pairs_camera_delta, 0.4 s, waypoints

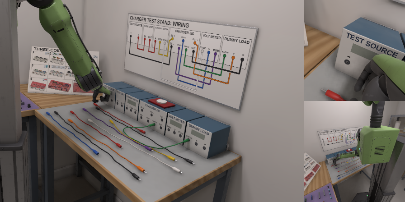R -299 10 1512, -29 82 49, 70 -16 69, 6, tips 18 31 106, 18 62 108, 6 43 74, -10 40 66. Base. Camera 536, 11 -95 -31

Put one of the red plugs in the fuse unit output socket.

position x=-15 y=+28 z=+22 rotation rx=-0.6 ry=+1.2 rz=+4.5 thumb thumb_x=+0 thumb_y=+0 thumb_z=+0 index index_x=+0 index_y=+0 index_z=+0 middle middle_x=+0 middle_y=+0 middle_z=-1 ring ring_x=+0 ring_y=+0 ring_z=+0 | base forward=+0 left=+0 turn_left=+0.0
